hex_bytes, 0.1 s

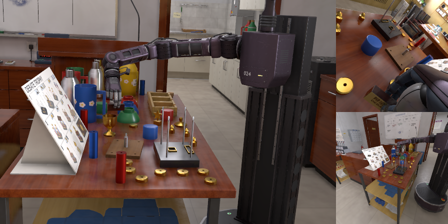R -201 389 1693, 0 100 0, 28 0 -96, 9, tips 12 28 105, 20 49 106, 5 51 105, -8 35 47, -18 35 43. Base. Camera 1245, 1 23 97, 100 -5 0

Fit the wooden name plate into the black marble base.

7F87F8807800800800FFF8008008008008008008008008008008008008008008008008287F6
